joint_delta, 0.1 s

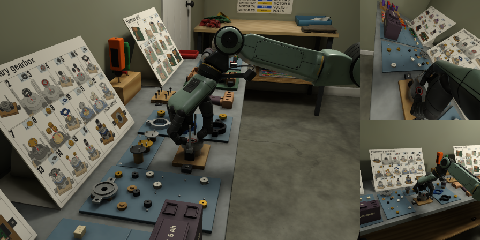R joints 18 4 100 23 -76 -39, 573 -63 37, -1 1 -100, 93 36 -1, 18, tips 23 30 130, 23 79 131, 8 54 77, -14 51 68. Torso joints 766. Camera 753 659 437, -19 -89 -42, -98 21 0

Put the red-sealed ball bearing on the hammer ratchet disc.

R500500500500500500501t500500500i500502500m500500500r500499500
